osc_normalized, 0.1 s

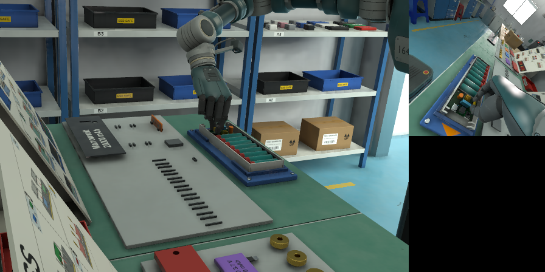R 479 -182 43, -1 1 -100, 1 100 1, 0, tips 15 35 124, 16 57 125, 7 45 63, -10 42 56, -22 41 51. Base. Camera 987 770 419, -42 -84 -35, -90 43 7

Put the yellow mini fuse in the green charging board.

[0.000, 0.005, -0.010, 0.000, 0.000, 0.000, 1.00, 0.000, 0.000, 0.000, 0.000, 0.000, 0.000, 0.000, 0.000, 0.000, 0.000, 0.000, 0.000, 0.000, 0.000, 0.000, 0.000, 0.000, 0.000]
